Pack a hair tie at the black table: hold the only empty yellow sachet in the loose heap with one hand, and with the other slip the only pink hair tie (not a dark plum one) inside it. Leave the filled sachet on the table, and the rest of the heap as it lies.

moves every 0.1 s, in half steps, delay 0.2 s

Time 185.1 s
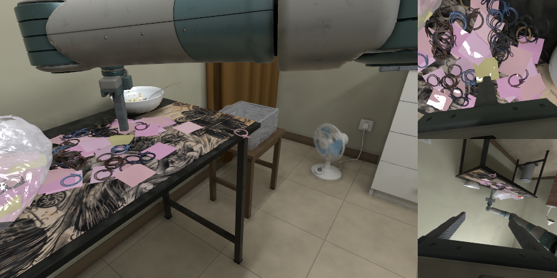C527 R616538444400507500500506400128e734565384 L433586435500600500497500600000e448508351

L504516499
L504530499
L504540499498498501500
L504540499
L504534499
L503522497500500500500
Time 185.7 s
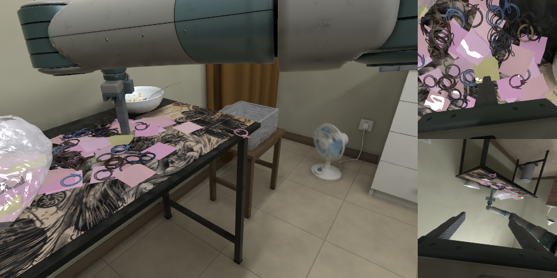C527 R616538444400507500500506400128e734565384 L433590435500600500497500600000e448509352

L503514497
L502506499
hold
hold
L507498499
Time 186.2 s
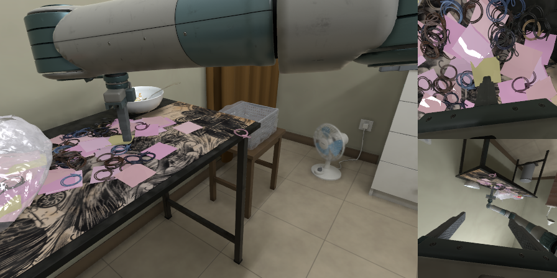C527 R616538444400507500500506400128e734565384 L433595435500600499496501600000e449511353

L513498500
L523498502
L531498502
L544498505
L555498506
L566498507e503498510
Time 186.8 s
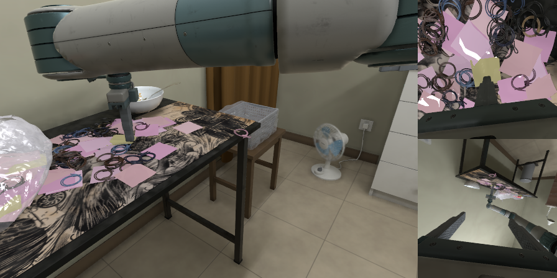C527 R616538444400507500500506400128e734565384 L436595435500600500496500600000e449511353

L575498507e504496507
L582498509e506500516
L584500509e507502518
L586500508
L586500505
